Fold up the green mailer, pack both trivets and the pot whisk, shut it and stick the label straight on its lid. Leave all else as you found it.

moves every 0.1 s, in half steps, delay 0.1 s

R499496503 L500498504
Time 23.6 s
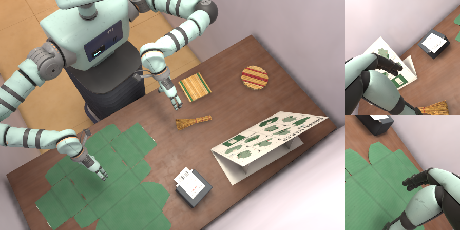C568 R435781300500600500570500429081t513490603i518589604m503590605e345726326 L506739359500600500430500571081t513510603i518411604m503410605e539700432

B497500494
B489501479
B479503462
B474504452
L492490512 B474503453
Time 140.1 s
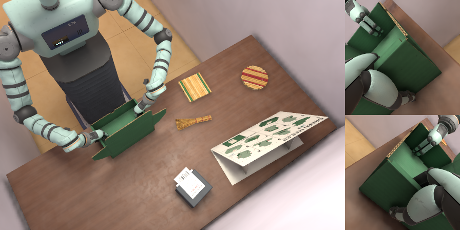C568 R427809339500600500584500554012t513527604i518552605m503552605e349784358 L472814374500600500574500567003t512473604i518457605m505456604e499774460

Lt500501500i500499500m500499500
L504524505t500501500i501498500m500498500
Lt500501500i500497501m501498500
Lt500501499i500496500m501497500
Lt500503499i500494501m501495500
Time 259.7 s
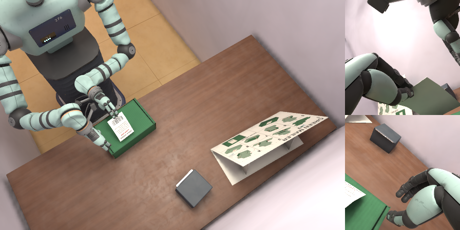C568 R441775326514598511564500423026t513520604i518558605m504559605e354766348 L448772354556555437448582525000t513466604i517459605m504456604e453785447

hold
L494504502504504494500
L492512501509506490500
L494514502506504493500
L499514503
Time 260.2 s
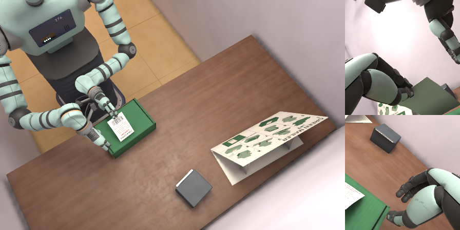C568 R441775326514598511564500423026t513520604i518558605m504559605e354766348 L448774354556554438452583529000t513466604i517459605m504456604e454785448

L499514503
L496514506
L490518512
L486522518
L484526521
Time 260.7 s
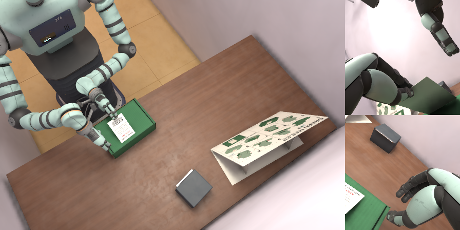C568 R441775326514598511564500423026t513520604i518558605m504559605e354766348 L447779355556554438453583530000t513466604i517459605m504456604e453787450

L486530520e496510512
L489534515e498508511
L490534512e494508511
L492532512
L493530509
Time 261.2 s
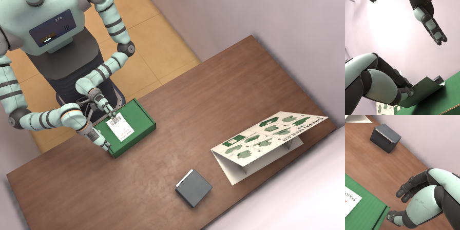C568 R441775326514598511564500423026t513520604i518558605m504559605e354766348 L443788359556554438453583530000t513466604i517458605m504456604e451790454

L496518506
hold
hold
hold
R518506523503500503500 Lt503484494i500507497m500504498
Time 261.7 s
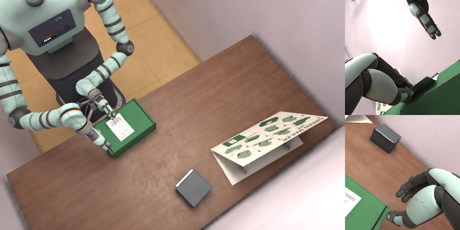C568 R441775326514598511564500423026t513520604i518558605m504559605e354766348 L442793360556554438453583530000t513466604i517458605m504456604e450791455

R535518547507500506500
R550524562509500507500
R554530569510500509500
R547538561507500508500
R534544543506500504500
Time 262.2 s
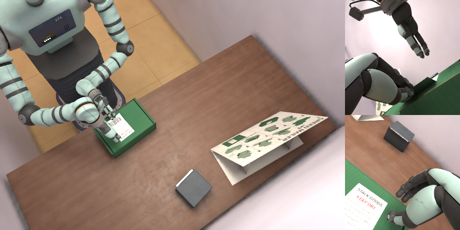C568 R451781339508598518563509423026t513520604i518558605m504559605e364766353 L442793360556554438453583530000t513466604i517459605m504456604e450791455

R515542522
R503536507
R499528503 L499494503
R499522503499500498500 L500492504
R497512503490500491500
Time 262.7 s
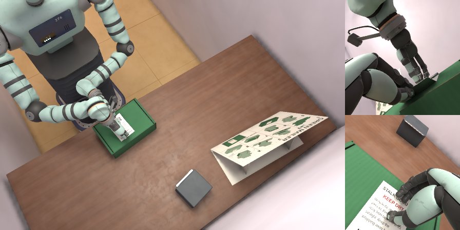C568 R456792344506598520563512423026t513520604i518558605m504559605e367770357 L442792360556554438453583530000t513466604i517459605m504456604e450791455

R495510504482500486500 L499494503
R495510504482500486500m500502502
R495510504485500489500m500503503 Lt502487495i500504498m500502499
R497508503491500493500m499504503 Lt501496499i500501500m500501500
Lt500501500i500499500m500499500
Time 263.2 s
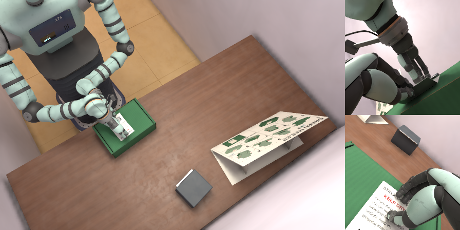C568 R455794345517598507564494423024t513521604i518558605m504557604e362774358 L442792360556554438453583530000t513466604i518459605m504456604e450791456

R500510500m499504502 Lt500501500m500499500
Rt500498501 Lt500502500i500498501m500498500
Rm500505502 Lt500502500i500496501m500497500
Lt500505499i500491501m500494500
Rt500497501 Lt500508499i500486501m500493500
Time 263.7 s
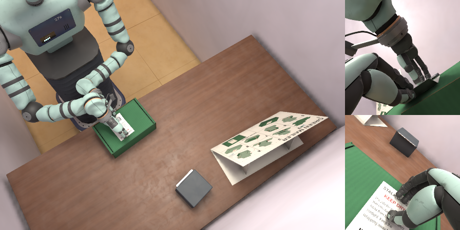C568 R455794345518598505564492423024t513521604i518558605m503557605e361774358 L442792361556554438453583530001t513470605i517458605m504454605e450791455

Lt500508499i500493499
Rm500506502 Li500493499m500497501
Rt500497501 Lt501504500
Rt500496501 Lt501502500
Rm500506502 Li500499500
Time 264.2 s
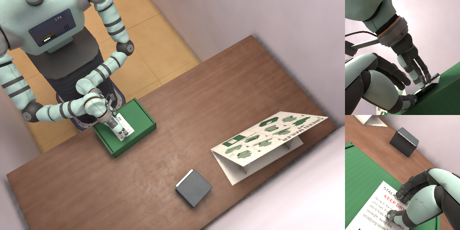C568 R455794345518598505564493423024t513522604i518558605m503558605e361774358 L442792361556554438453583530019t513478604i517447606m504446605e450791455

Rt499495501
L501500502t500501501
Rt499495501 L496498506
L490498512t500501501
Rt499494500 L484498521t499500500
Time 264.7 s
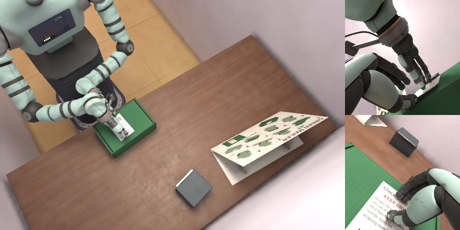C568 R455794345518598505564493423024t513521604i518558605m504559605e361774358 L442792361556554438453583530019t513478604i517446606m504446605e450791456

L478496528t499498500
Rt499494501 L471490535e491510516
L465482543t500499500e490512519
L467478543t500499500e486512520
Rt499494501 L472482534t500499500e487510516
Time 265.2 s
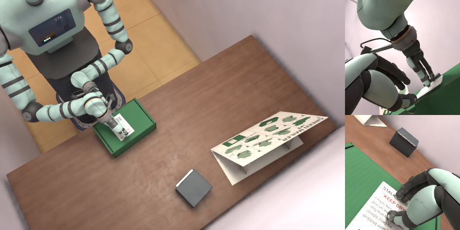C568 R455794345518598505564492423025t513521604i518558605m504559605e361774358 L435790370556554438453583530017t513476604i517446606m504446605e448794461

Rm499506502 L486488518
Rt499493501
L500498500
hold
hold
Rt499492501
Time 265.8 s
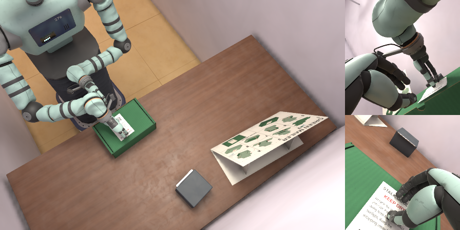C568 R456794345518598505564492423025t513521604i518558605m503559605e361774358 L431787375556554438453583530016t513475604i517446606m504446605e446796463

L499498498
hold
Rm500505502 L499500498
hold
L500498500
Rt499491501
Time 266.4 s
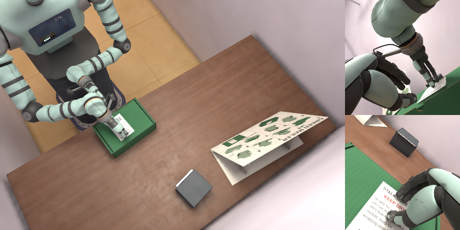C568 R456794345518598505564492423025t513521604i518558605m503559605e361774358 L431787374556554438453583530016t513475604i517446606m504446605e445796463

R497500503499502498500 L511496506507502506500t500505500i500495500m500495500
R495482508496502495500 L528492517515504516500t500511500i500489500m500489500
R488472518493502494500 L551486532525506527500t500515500i500485500m500486500
R474472533494500496500t501503499m500498499 L572480547538510537500t500512500i500488500m500488500e538496548
R467484543495500498500t501506499m500496498 L584476556545512545500e534496545
